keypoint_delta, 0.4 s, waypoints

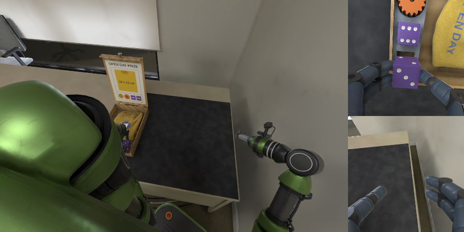R 334 559 338, 13 64 75, 99 0 -17, 62, tips 0 -40 145, 12 39 147, -12 39 147. L -277 750 397, 0 100 0, 17 0 99, 35, tips 0 26 145, 12 -26 146, -12 -26 146. Base. Head 35 52. Camera 842, 0 78 62, 100 0 0

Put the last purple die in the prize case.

R499499500497500501506500499t500500500i500500500 L500512500498500486502500514t500489497i500509498m500509498 B500500500 E499500
